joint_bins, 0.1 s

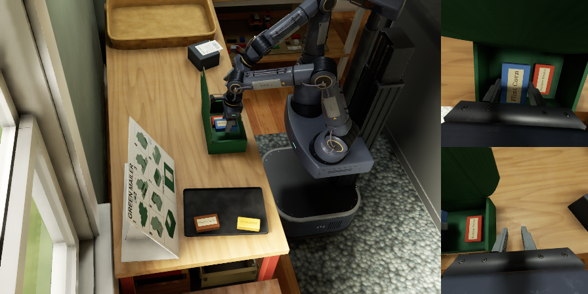R joints -83 13 -66 117 -33 34 40, 462 -154 854, 57 -3 -82, -5 -100 0, 28. L joints -44 36 -30 82 -4 67 17, 509 67 824, 10 0 -99, -4 -100 0, 54. Torso joints 282. Base. Camera 858 1285 2152, -17 -63 -76, -98 19 6

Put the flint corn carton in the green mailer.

128 128 128 128 128 128 128 66 131 132 129 134 129 118 128 114 128 128 128 128
